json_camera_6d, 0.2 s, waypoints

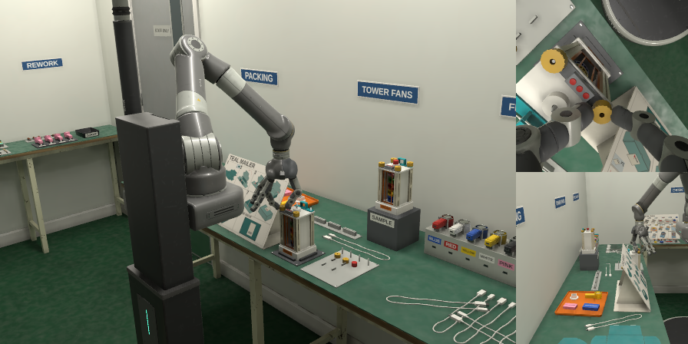R 88 115 1863, 4 95 31, -100 2 7, 16, tips 0 -21 176, 30 103 173, 0 19 177, -30 108 169. Base. Camera 881, -4 -95 -31
{"arm": {"position": [0.088, 0.115, 1.863], "rotation": [-0.061, 0.308, -0.949, -0.997, 0.020, 0.071], "gripper": 0.016, "thumb": [0.000, -0.021, 0.176], "index": [0.030, 0.103, 0.173], "middle": [0.000, 0.019, 0.177], "ring": [-0.030, 0.108, 0.169]}, "base": [0.000, 0.000, 0.000]}

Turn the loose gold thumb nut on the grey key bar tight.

{"arm": {"position": [0.088, 0.115, 1.862], "rotation": [-0.131, 0.309, -0.942, -0.991, -0.002, 0.137], "gripper": 0.001, "thumb": [0.000, -0.012, 0.172], "index": [0.030, 0.108, 0.169], "middle": [0.000, 0.005, 0.172], "ring": [-0.030, 0.100, 0.174]}, "base": [0.000, 0.000, 0.000]}
